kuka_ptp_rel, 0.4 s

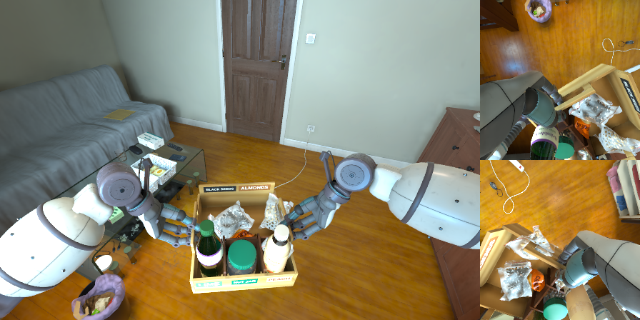R joints 79 51 -80 111 93 -71 132, 573 -65 1003, -21 85 -48, 9 -47 -88, 4, tips 21 52 151, 29 75 154, 5 78 154. L joints 25 49 -14 126 72 -94 145, 518 197 1007, 19 -86 -47, 11 -46 88, 6, tips 22 -49 152, 31 -74 153, 5 -76 153. Torso joints 546. Base. Head 8 36. Camera 146 12 1541, 80 11 -59, 14 -99 0

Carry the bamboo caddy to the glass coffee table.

R: PTP_REL {A1 -0.01, A2 0.06, A3 0.01, A4 0.07, A5 0.00, A6 0.02, A7 -0.01}
R: GRIP(0.0)
L: PTP_REL {A1 0.00, A2 0.00, A3 -0.01, A4 0.08, A5 -0.02, A6 -0.01, A7 0.06}
L: GRIP(0.3)
SET_base({forward 1.5, left 0.1, turn_left 0.58})
